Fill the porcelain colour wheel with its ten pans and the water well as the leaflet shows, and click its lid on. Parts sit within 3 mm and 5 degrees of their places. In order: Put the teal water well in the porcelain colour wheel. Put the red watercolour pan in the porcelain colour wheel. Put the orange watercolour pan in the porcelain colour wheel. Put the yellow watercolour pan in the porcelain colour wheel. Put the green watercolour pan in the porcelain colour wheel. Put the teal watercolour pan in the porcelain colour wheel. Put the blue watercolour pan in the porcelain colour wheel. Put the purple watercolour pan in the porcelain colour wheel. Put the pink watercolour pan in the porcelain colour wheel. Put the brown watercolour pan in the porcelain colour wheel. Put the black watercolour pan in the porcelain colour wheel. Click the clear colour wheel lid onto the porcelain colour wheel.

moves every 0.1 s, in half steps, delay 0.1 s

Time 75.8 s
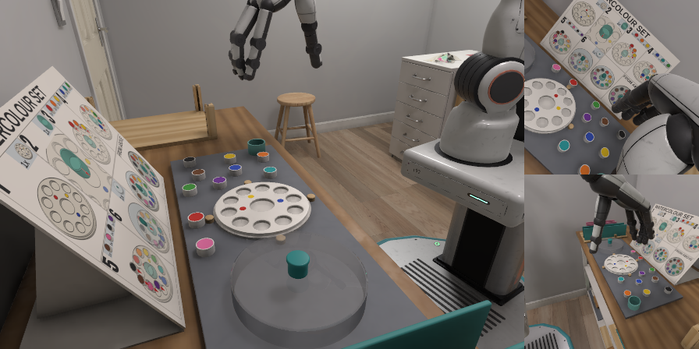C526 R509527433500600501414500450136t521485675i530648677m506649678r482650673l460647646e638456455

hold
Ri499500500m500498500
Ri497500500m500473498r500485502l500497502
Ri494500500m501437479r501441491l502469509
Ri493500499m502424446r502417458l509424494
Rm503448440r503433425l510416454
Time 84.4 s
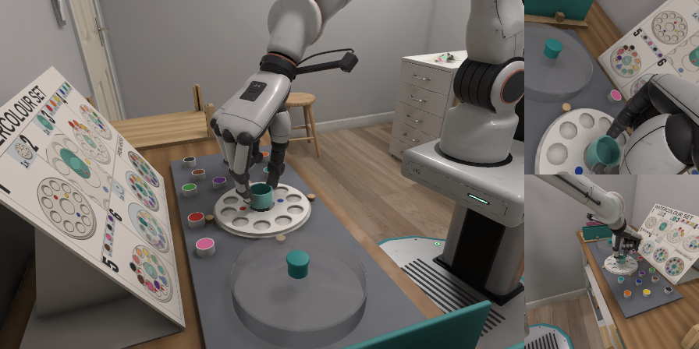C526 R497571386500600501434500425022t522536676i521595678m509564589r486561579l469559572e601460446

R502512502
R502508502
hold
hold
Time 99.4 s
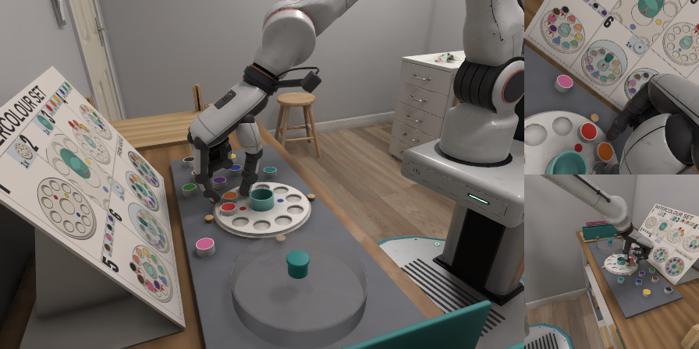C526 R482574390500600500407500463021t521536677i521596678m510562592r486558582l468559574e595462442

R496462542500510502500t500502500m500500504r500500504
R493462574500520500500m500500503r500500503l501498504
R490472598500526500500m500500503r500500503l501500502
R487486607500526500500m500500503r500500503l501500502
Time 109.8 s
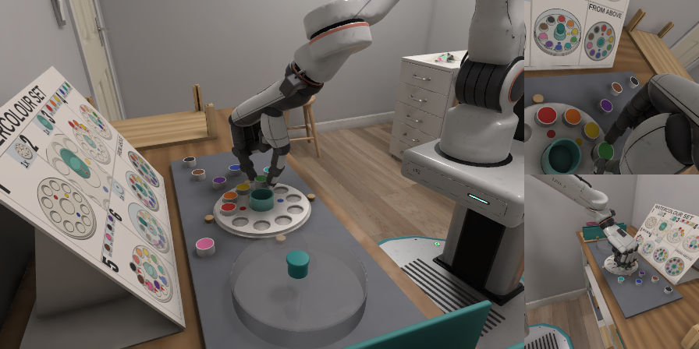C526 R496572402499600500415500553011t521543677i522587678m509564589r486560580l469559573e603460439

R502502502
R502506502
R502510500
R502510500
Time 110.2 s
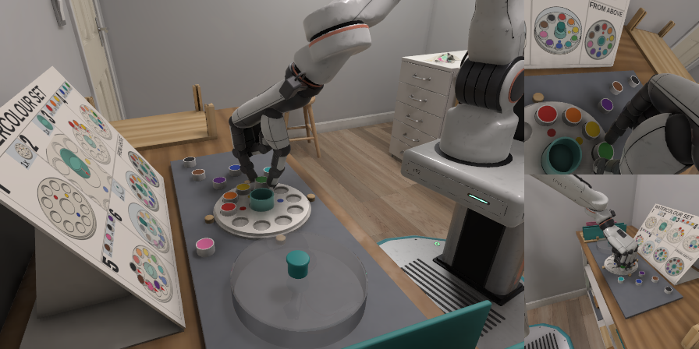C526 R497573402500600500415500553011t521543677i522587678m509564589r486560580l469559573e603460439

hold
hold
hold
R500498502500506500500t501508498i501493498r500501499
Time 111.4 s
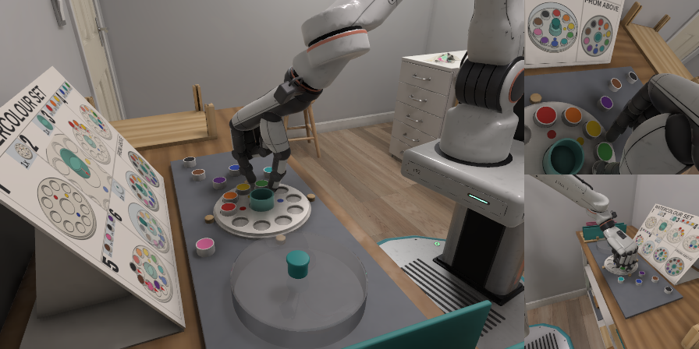C526 R497574402500600500418500558017t521539677i521592678m509563589r486559580l469559573e601461438

R507464527500510500500m500497508r500499506l501498505
R512464557500520500500m500499510r500499504
R517478576500526500500m500501506r500500503l500500502
R518504578500526500500m500502505l500500502
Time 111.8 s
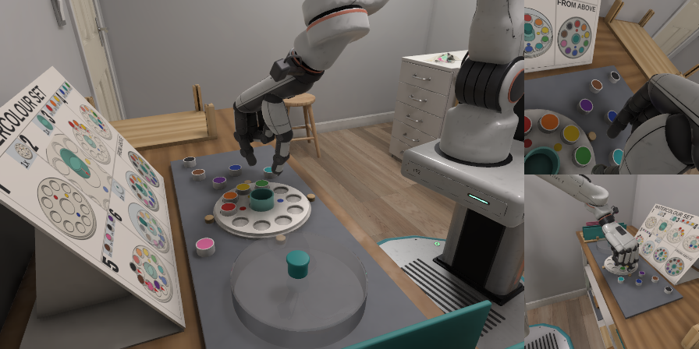C526 R498567410499600500425500566024t521534677i521599678m509561601r486558588l469556579e605459441

R513522556502518500500m500500503r500500503l500500502
R507526527502508500500m499500503r500500503l501500502
R503518508r500500503l501500502
Rr500500503l501500502
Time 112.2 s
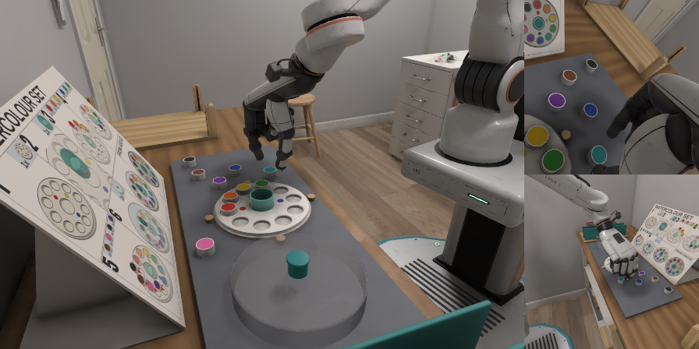C526 R501571419499600500432500573025t521534677i521599678m509562605r486557592l469556582e606459443

Rm500500501l500500502
Rl500499502
Rt501501500i500499500
R500506500t501505500i500494500
R500518500
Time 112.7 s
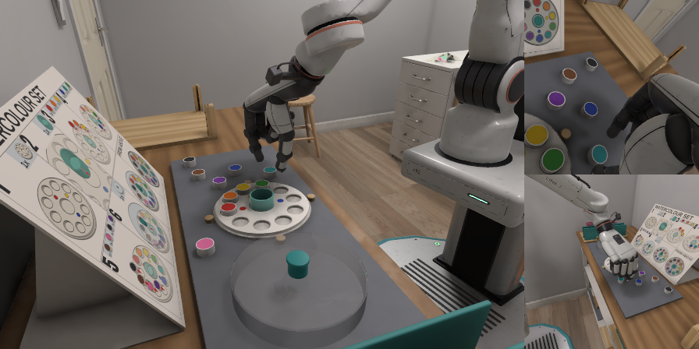C526 R501572419499600500432499573024t521534677i522599678m509562605r486557594l469555585e606459443

R500522500t500505500i500494500
R502516500t500504500i500494500
R502506500t500504500i500494500
Rt499504500i500494500
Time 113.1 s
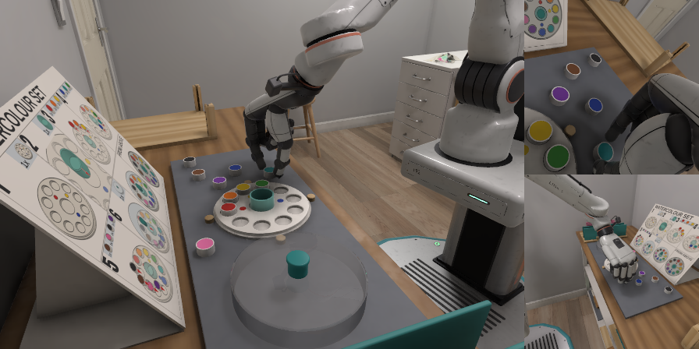C526 R501576419499600500432499573014t522541677i522591679m509562605r486557594l469555585e604460442

Rt499504500i500494500
Rt500502499i500496499r500500499
Rt501505498i501494497m500500497r500500497l501501498
Rt501510497i501491496m500499495r500500496l501501496
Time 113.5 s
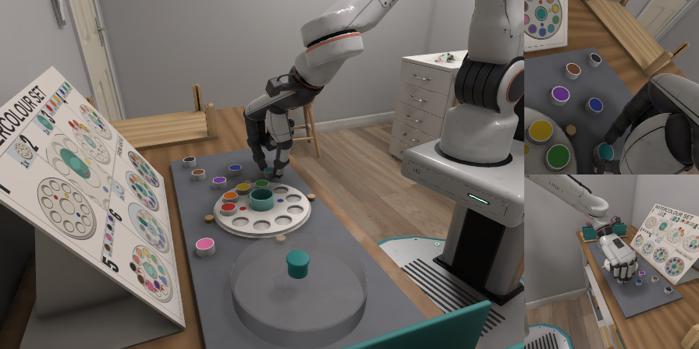C526 R500576419499600500432499573011t521542677i522587679m509562606r486557594l469555585e604460442

Rt501511497m500500495r500500496
R502488500500502500500i501492498m500500495r500500496l501501496
R502468498m500500495r500500496l501501496
R509454473500512500500m500500496r500500496
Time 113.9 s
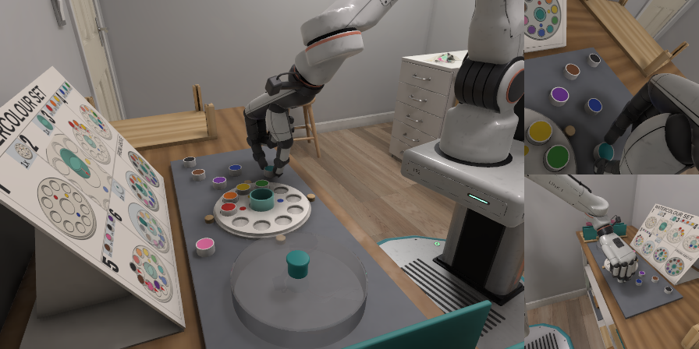C526 R501574419499600500433499574010t521543676i522587678m509562599r486557588l470557580e604460442

R516452437500530500500m500500496r499501496l500501497
R522474416500538498500t501509498m500500496r499501496l500501497
R523504412500538498500
R518524437500528498500m500500496r500501497l500501497
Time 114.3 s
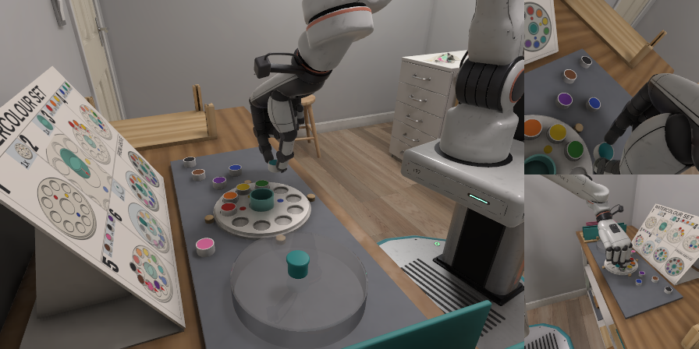C526 R504566406498600500450499587010t521543676i522587678m509562594r486558583l470558575e602461437

R509528471500514498500
R503518494m500501497r500502498l500501498
R502508502
Rm500501499r499502498
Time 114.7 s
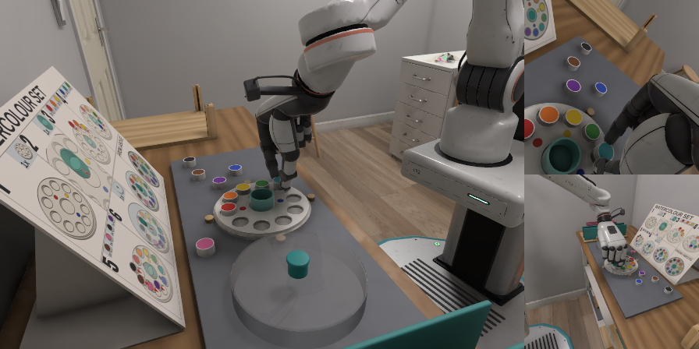C526 R505571399498600501459498591010t521543676i522587678m509563590r486559581l469559573e596465430

hold
hold
R500500500
R502504498
R502510498
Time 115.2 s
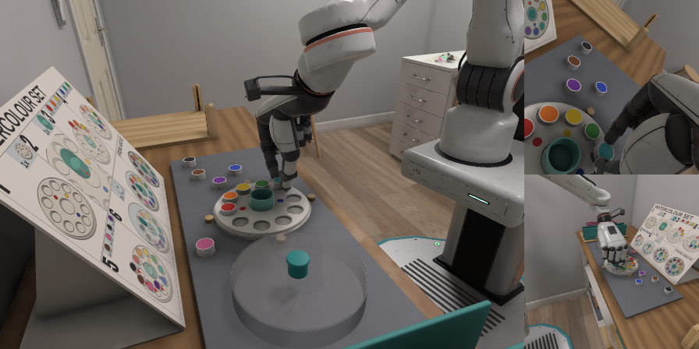C526 R505571399499600501459499591011t521543676i522587678m509564589r485561579l469560572e596465430

R502512500
R502508502
R502504502
hold
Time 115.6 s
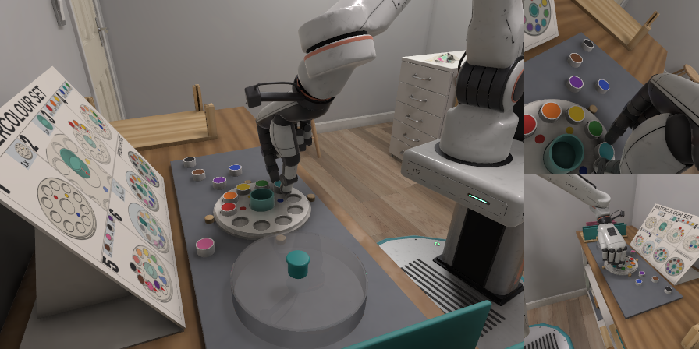C526 R505574399499600500459499591011t521543676i522587678m509564589r485561579l469560572e596465430

hold
R502498502500498500500t502509498
R502498502500494500500t501504499i501496499
R502498502500490500500t499500500i500501500
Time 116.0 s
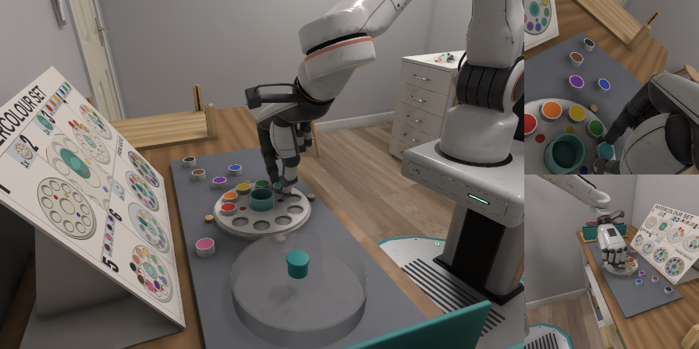C526 R505574399499600500459499591011t521543676i522587678m509564589r485561579l469560572e596465430

Rt500499500
Rt499498500i499501500
R500498500t500498500i500502500
Rt500497500i500503500
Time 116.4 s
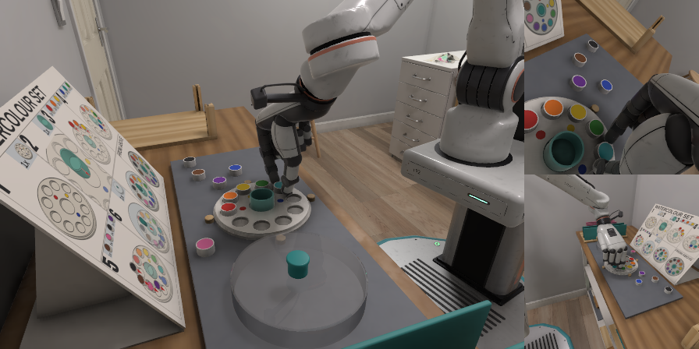C526 R506574399499600501454499589013t521541676i522589678m509564589r485561579l469560572e597465430

Rt500493500i500509500m500501505r500499502l500500503
Rt500495500m500500507r500497509l501497507
R500494502t500497500m500498511r500498506l502495506
R495482508500496500500m500499506r500499503l501498506
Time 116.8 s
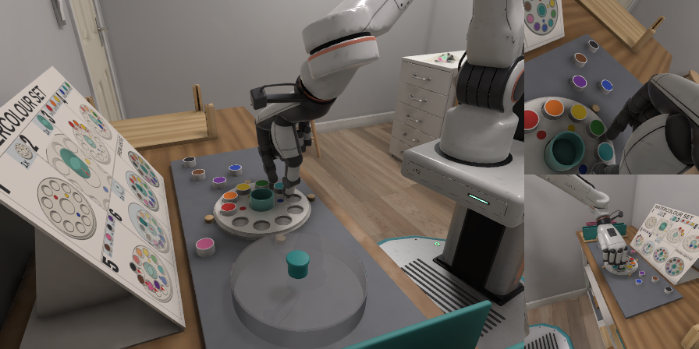C526 R505574399499600501454499589024t521535676i522597678m509564594r485559583l469558576e597465430

R484466519500494500500r500500503l500501504
R464456539498490500500m499500503l500501504
R444454559498482500500m499500503r500500503
R431472572500478500500m500500503r500500503
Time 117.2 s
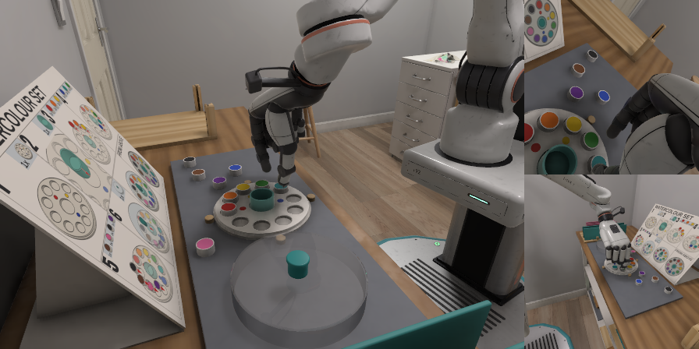C526 R501568403499600500450499587024t521534676i522598678m509562601r486558589l469557582e598463433

R428496573500478502500i499500500m500500503r500500503l501499501
R433518568500480502500r500500503l501499501
R444530559500482502500m500500502r500499502
R464532539
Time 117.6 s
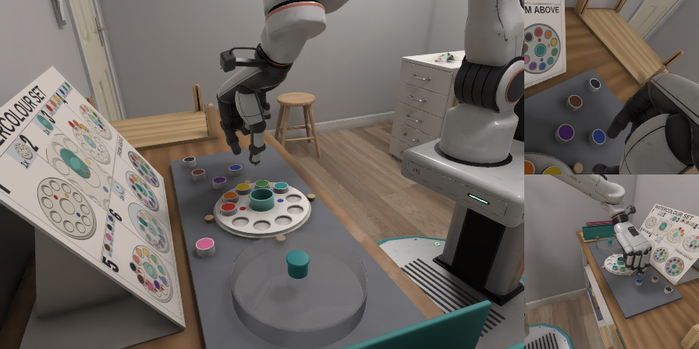C526 R488565416500600500438500578024t521534676i522599678m509562604r486558592l469556584e595463439

R486524519502496504500
R497512506
hold
hold
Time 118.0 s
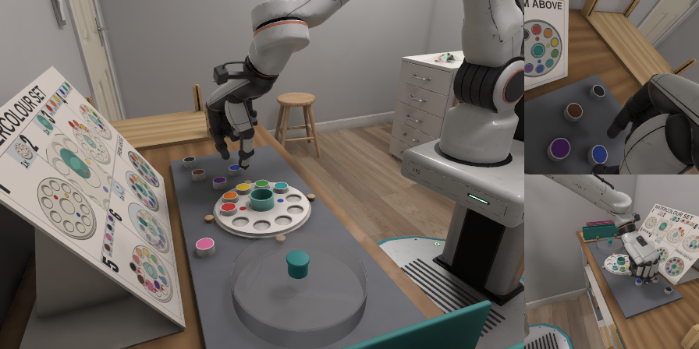C526 R481572423500600500432500574024t521534676i521599678m509562605r486557594l470555585e592464440

hold
R502510500t500504500i500494500
R502520500
R502522500t500504500i500494500
